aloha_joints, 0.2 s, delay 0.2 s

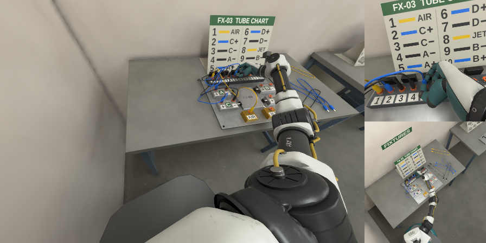R joints 39 63 56 90 -57 11, 556 -639 53, 42 56 -71, 82 -57 4, 2, tips 20 34 106, 19 57 108, 7 45 63, -10 43 56, -22 42 51. Torso joints 208. Base. Head -27 48. Camera 139 -38 487, 46 -30 -83, -45 -89 7
[0.688, 1.103, 0.977, 1.572, -0.992, 0.185, 0.02, 0.020, 0.034, 0.106, 0.019, 0.057, 0.108, 0.007, 0.045, 0.063, -0.010, 0.043, 0.056, -0.022, 0.042, 0.051, 0.208, 0.000, 0.000, 0.000, -0.469, 0.838]

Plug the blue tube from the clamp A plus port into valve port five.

[0.708, 1.075, 0.931, 1.557, -1.005, 0.151, 0.00, 0.021, 0.057, 0.092, 0.023, 0.035, 0.093, 0.007, 0.045, 0.062, -0.010, 0.043, 0.055, -0.022, 0.042, 0.051, 0.207, 0.000, 0.000, 0.000, -0.469, 0.838]
